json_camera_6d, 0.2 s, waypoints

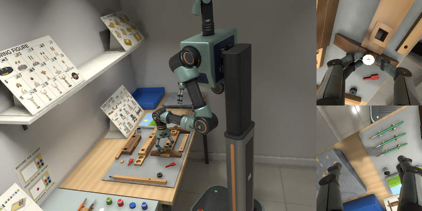R 208 -57 2006, 15 89 42, -63 42 -65, 126, tips 0 -75 146, 12 74 147, -12 74 147. L 44 266 1613, 15 89 42, 98 -17 2, 29, tips 0 24 146, 12 -22 146, -12 -23 147. Base. Camera 992, -15 -89 -42
{"right": {"position": [0.208, -0.057, 2.006], "rotation": [0.761, 0.168, -0.626, -0.631, 0.417, -0.655], "gripper": 0.126, "thumb": [0.000, -0.075, 0.146], "index": [0.012, 0.074, 0.147], "middle": [-0.012, 0.074, 0.147]}, "left": {"position": [0.044, 0.266, 1.613], "rotation": [-0.094, -0.414, 0.906, 0.985, -0.171, 0.024], "gripper": 0.029, "thumb": [0.000, 0.024, 0.146], "index": [0.012, -0.022, 0.146], "middle": [-0.012, -0.023, 0.147]}, "base": [0.000, 0.000, 0.000]}

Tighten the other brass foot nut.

{"right": {"position": [0.208, -0.057, 2.006], "rotation": [0.761, 0.169, -0.626, -0.631, 0.417, -0.655], "gripper": 0.126, "thumb": [0.000, -0.075, 0.146], "index": [0.012, 0.074, 0.147], "middle": [-0.012, 0.074, 0.147]}, "left": {"position": [0.044, 0.265, 1.613], "rotation": [-0.573, -0.271, 0.773, 0.806, -0.355, 0.473], "gripper": 0.029, "thumb": [0.000, 0.023, 0.146], "index": [0.012, -0.022, 0.146], "middle": [-0.012, -0.023, 0.147]}, "base": [0.000, 0.000, 0.000]}
